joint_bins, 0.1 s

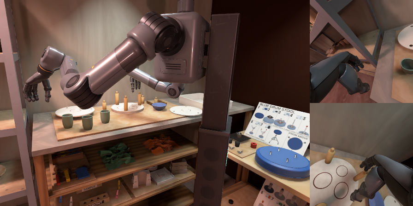R joints 12 12 5 100 -24 -96 61, 530 -433 975, 0 -3 -100, 35 -94 3, 80, tips 17 -2 124, 28 95 125, 6 95 125, -17 94 122. L joints 35 36 -31 96 22 -80 49, 666 214 1021, -1 0 -100, -98 -17 1, 49, tips 17 -14 124, 27 -80 125, 6 -80 125, -16 -80 121. Torso joints 756. Base. Camera -170 816 1240, 38 -89 -25, -92 -39 2

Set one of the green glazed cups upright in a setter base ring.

126 126 118 133 128 127 128 219 128 128 128 128 128 128 128 128 128 128 128 128 128 128 128 128 128 128 128 131 128 128 128 128 128 128 128 128 128 128 128 128 128 128 128 128
